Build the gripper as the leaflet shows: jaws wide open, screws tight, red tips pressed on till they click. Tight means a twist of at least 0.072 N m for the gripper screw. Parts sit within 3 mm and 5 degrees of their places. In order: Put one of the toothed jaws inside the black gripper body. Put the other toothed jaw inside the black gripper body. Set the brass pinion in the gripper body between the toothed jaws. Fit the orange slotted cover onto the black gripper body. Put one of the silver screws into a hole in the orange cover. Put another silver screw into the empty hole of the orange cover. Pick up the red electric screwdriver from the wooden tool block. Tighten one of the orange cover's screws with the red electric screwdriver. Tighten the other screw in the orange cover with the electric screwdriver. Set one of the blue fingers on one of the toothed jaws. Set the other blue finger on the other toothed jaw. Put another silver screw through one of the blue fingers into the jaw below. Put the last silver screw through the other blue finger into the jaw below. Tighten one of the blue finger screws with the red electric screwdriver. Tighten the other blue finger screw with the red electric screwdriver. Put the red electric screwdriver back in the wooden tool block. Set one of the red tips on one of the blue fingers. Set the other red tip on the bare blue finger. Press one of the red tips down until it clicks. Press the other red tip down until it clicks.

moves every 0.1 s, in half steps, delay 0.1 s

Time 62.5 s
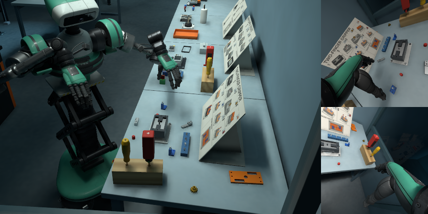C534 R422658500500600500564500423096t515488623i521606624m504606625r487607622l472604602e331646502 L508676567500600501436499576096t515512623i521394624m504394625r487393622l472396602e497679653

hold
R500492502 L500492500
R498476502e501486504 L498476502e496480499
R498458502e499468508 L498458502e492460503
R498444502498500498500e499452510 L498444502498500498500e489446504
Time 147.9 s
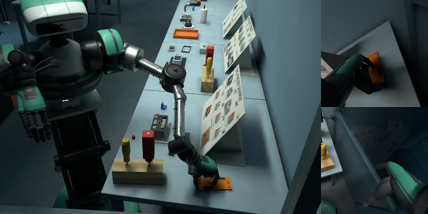C534 R407645435500600500546500411096t515488623i521606624m504606625r487607622l472604602e321630432 L546717443501600500402501479032t516486624i515420625m507457566r490460559l479460553e515645520

L484502496500482500500
L482502495500480502500
L482502495500478502500
L483502493500478500500
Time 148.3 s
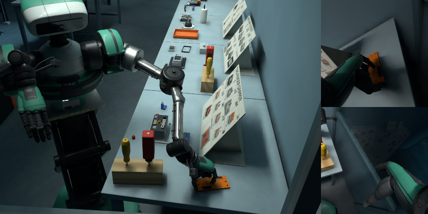C534 R407645435500600500546500411096t515488623i521606624m504606625r487607622l472604602e321630432 L544717442501600501405501468033t515485624i515419625m507456565r490459558l478459552e513646516

L481502493500478500500
L482502495500480502500
L486502496500484502500
L492504499502490500500
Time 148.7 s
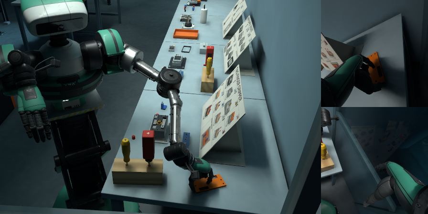C534 R407645435500600500546500411096t515488623i521606624m504606625r487607622l472604602e321630432 L540717441501600500411501455033t515485624i515419625m507456565r490459558l478459552e510647512

hold
L498502500500498502500
hold
Lt500494500m500500499r500499500
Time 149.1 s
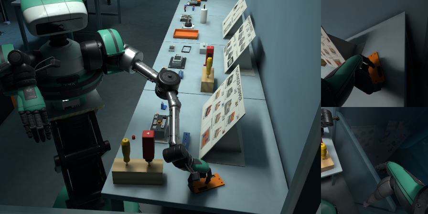C534 R407645435500600500546500411096t515488623i521606624m504606625r487607622l472604602e321630432 L540717441501600501413501451032t516485624i515419625m507456565r490459558l478459552e508648510

Lt500497500i500504500
Lt500499500i501500500m500500501r500501500
Lt500501500i500499500m500500501r500501500
Lt500502500i500498500
Lt500502500i500498500
Lt500502500i500498500
Li500497500
hold
Li500497500
hold
Li500497500
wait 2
L502498502i500496501
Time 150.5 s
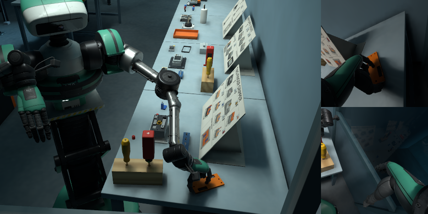C534 R407645435500600500546500411096t515488623i521606624m504606625r487607622l472604602e321630432 L539717441501600501413501451037t516488624i515416625m507456566r490459558l478459552e508648510

L502492502
L502480502i500497500
L500468500
L498466500t500501500i500502500m500500502r500500502l500500502
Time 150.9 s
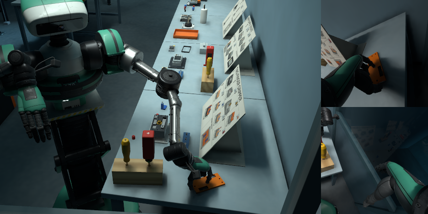C534 R407645435500600500546500411096t515488623i521606624m504606625r487607622l472604602e321630432 L540715441500600501413501450039t516488624i515413626m507456566r490459558l478459552e509647511

L498472500i500504500m500501505r500502503l501502503e506482501
L500484500m500500506r500501506l501501505
Lm500500506l500500503
Lt499501500l500500503
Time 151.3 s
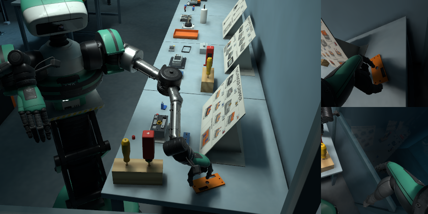C534 R407645435500600500546500411096t515488623i521606624m504606625r487607622l472604602e321630432 L539710441500600500413501450037t516489624i515416626m507456571r490461562l479461556e510644511

Lr500500502
Lr500500502l500500502
Lm500500501l500500502
Lr500499501
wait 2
L500492500
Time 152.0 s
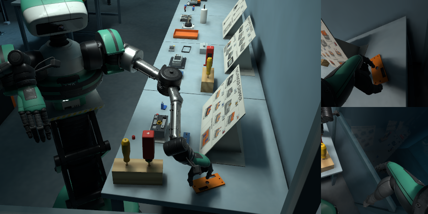C534 R407645435500600500546500411096t515488623i521606624m504606625r487607622l472604602e321630432 L540710441500600501413501450038t515490624i515417626m506456574r490460566l478461559e510644511

L500486500
L500486500
hold
hold
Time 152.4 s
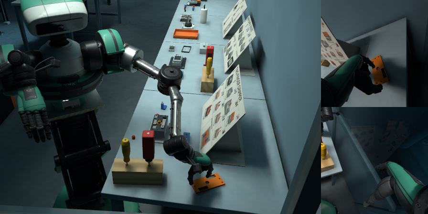C534 R407645435500600500546500411096t515488623i521606624m504606625r487607622l472604602e321630432 L540708441500600500413501450038t515490624i515417626m506456574r490460566l478461560e511643511

hold
Lt500501500i500499500
Lt500506501i501493501m499499511
Lt500513501i504485501m498486535
Lt500519499i506484499m499464547
Lt500517498i506486498m501443538
Li505492498m502456517
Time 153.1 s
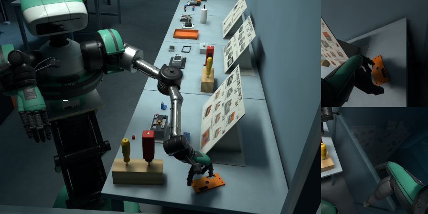C534 R407645435500600500546500411096t515488623i521606624m504606625r487607622l472604602e321630432 L540708441500600501413501450064t515502625i519402626m505445608r490460566l478461560e511643511

Lm501473502
Lm500487499
hold
Lm500496500
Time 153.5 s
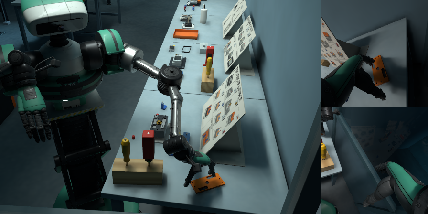C534 R407645435500600500546500411096t515488623i521606624m504606625r487607622l472604602e321630432 L540708441500600501413501450096t515512623i524394624m506398625r490460566l478461560e511643511

hold
L504498503500502500500t500492501i500506501m500504500
L515488510500508500500t500487501i500512501m500510500
L526482516500516498500t500486501i500514501m500513500
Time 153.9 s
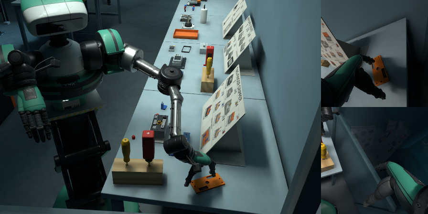C534 R407645435500600500546500411096t515488623i521606624m504606625r487607622l472604602e321630432 L540708441500600501413501451096t515508624i524398625m506396625r490460566l478461560e511643512

L523484511500528500500t500494500i500505500m500511500
L513492506500536500500t500497500i500504500m500505500
L506494503500540500500t500496500m500501500
L504496503500542500500t500499500i500502500m500501500
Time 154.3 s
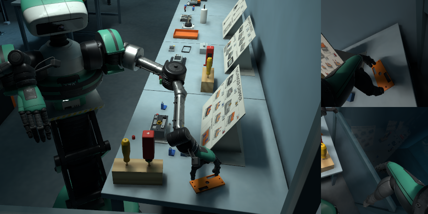C534 R407645435500600500546500411096t515488623i521606624m504606625r487607622l472604602e321630432 L544705443501600501405501470075t515498624i524408625m506408625r490460566l478461560e515642518

L504496503498542500500
L504498503498542500500
L504498503500540498500e514486540
L504496503500540498500
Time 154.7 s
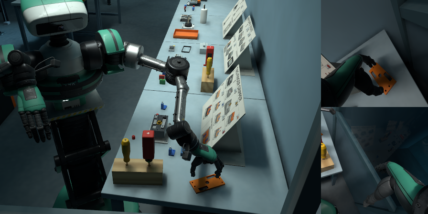C534 R407645435500600500546500411096t515488623i521606624m504606625r487607622l472604602e321630432 L545705443501600500400501500073t515497624i524409625m506409625r490460566l478461560e518640527

L504496503500540500500
L504496503500542500500
L504496503498542500500
L504496503498540500500
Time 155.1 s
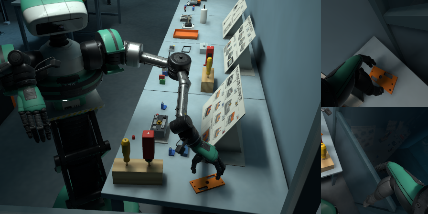C534 R407645435500600500546500411096t515488623i521606624m504606625r487607622l472604602e321630432 L545704444501600501404501529073t515497624i524409625m506409625r490460566l478461560e521638534

L504498503500540500500
L504496503500542500500
L504496503500542500500
L504496503498540500500
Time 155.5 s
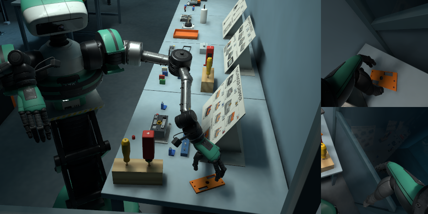C534 R407645435500600500546500411096t515488623i521606624m504606625r487607622l472604602e321630432 L546704444502600500417501555073t515497624i524409625m506409625r490460566l478461560e522638541

L504498503500540502500
L504496503500540502500
L506496503498542500500e503486519
L504496503498542500500
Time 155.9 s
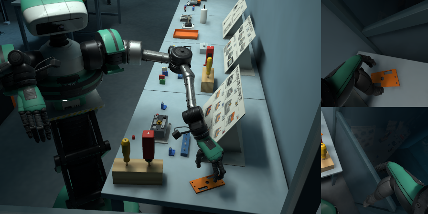C534 R407645435500600500546500411096t515488623i521606624m504606625r487607622l472604602e321630432 L547703445501600500436500576073t515497624i524409625m506409625r490460566l478461560e523637546

L506496503500540500500
L504498501500538500500
L504514503500528500500
L502524502500516500500
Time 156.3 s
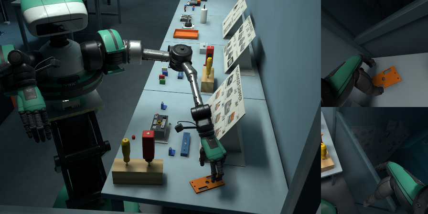C534 R407645435500600500546500411096t515488623i521606624m504606625r487607622l472604602e321630432 L548703445501600499459501591073t515497624i524409625m506409625r490460566l478461560e523635548

L500520500
hold
hold
hold
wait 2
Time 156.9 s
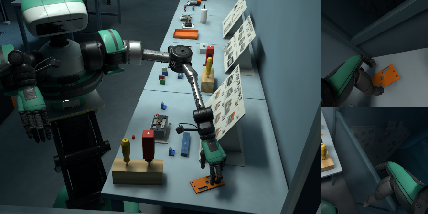C534 R407645435500600500546500411096t515488623i521606624m504606625r487607622l472604602e321630432 L548707445501600500463501593073t515497624i524409625m506409625r490460566l478461560e523636548

hold
L500514502500502500500
L500528502
L498540502
L498544502
L500540502
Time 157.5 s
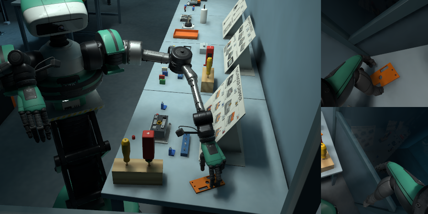C534 R407645435500600500546500411096t515488623i521606624m504606625r487607622l472604602e321630432 L548711445501600500464501593073t515497624i524409625m506409625r490460566l478461560e523638547

L500532502
L500520500
L500514500
hold
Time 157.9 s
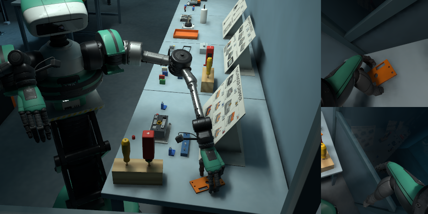C534 R407645435500600500546500411096t515488623i521606624m504606625r487607622l472604602e321630432 L548718445501600500464501593074t515498624i524409625m506409625r490460566l478461560e522640546

hold
Lt501498501
hold
Lm501501501
hold
Lm500501500
Lt501493500i500503500m500503500r500500499l501500499
Lt501487500i500506500m500506499r500500497l501500497
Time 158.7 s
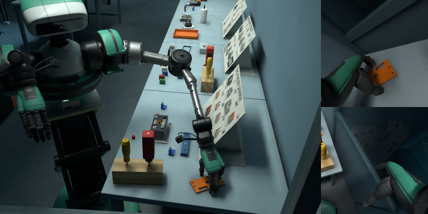C534 R407645435500600500546500411096t515488623i521606624m504606625r487607622l472604602e321630432 L548718445501600500464501593074t515498625i524409625m506409625r490460566l478461560e522640545

L499506504498502502500t501481500i499509500m500509499
L499502504t501480499i499508500m500509499r500500497
L502502502t501481499i500508500m500508500r500500497l500500498
Lt501484498i500509499m500509499l500500498
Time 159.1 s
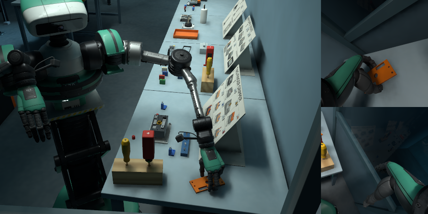C534 R407645435500600500546500411096t515488623i521606624m504606625r487607622l472604602e321630432 L547717446500600499465500594057t515489625i523417626m506417624r490460563l479460557e522640546

Lt501484498i500510499m500510499r500500497l500500498
Lt500483498i499510499r500500497l500499498
Ll500499498
Lr499499498l500499498
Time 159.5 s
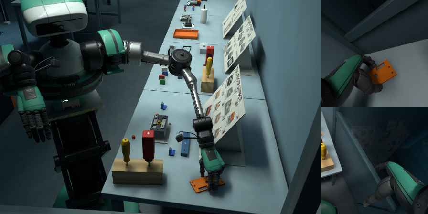C534 R407645435500600500546500411096t515488623i521606624m504606625r487607622l472604602e321630432 L547717446500600499465501594055t515488625i524418625m507419625r491460559l479460554e522640546

Lt501482498r499499498l500499498
hold
hold
Lr500499499l501501501
hold
hold
Ll501501501
hold
Ll501501501
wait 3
L500496502
L500490502
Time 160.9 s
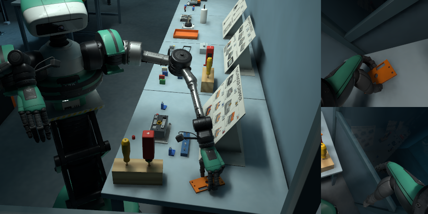C534 R407645435500600500546500411096t515488623i521606624m504606625r487607622l472604602e321630432 L547717446500600499465501594055t515488625i523418625m507419625r490458557l479461553e522640546

L500478500
L500472500
L500478500t501486498m500509498l500501501
L500488500
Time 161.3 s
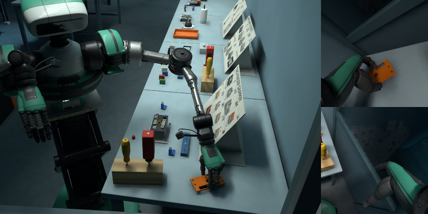C534 R407645435500600500546500411096t515488623i521606624m504606625r487607622l472604602e321630432 L547714446500600499465501594050t515485624i523421625m507419625r490458557l479461553e522639548

Ll500501501
hold
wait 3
L498490502
L494480501
